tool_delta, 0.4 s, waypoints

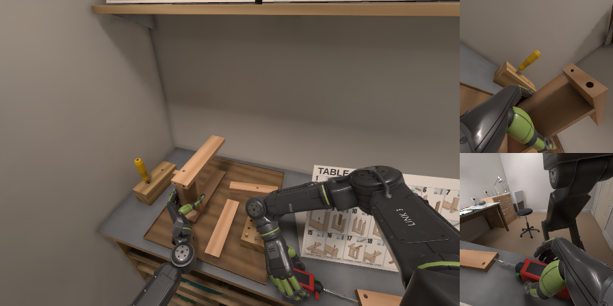R 201 590 193, 67 70 -23, -26 -7 -96, 53, tips 15 13 124, 21 81 125, 4 81 125, -13 82 121, -27 84 109. L -148 533 450, 40 -1 92, 92 1 -40, 86, tips 15 5 124, 21 -103 125, 4 -89 127, -13 -93 123, -29 -96 107. Base. Head -13 38. Camera 633, 0 61 79, 100 0 0

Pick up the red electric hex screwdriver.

R489499510500500500501t501499500i500500500m500500500r500500500l500499500 L500500500500500500485t498447497i500521504m500513498r501508500l500507503 B500500500
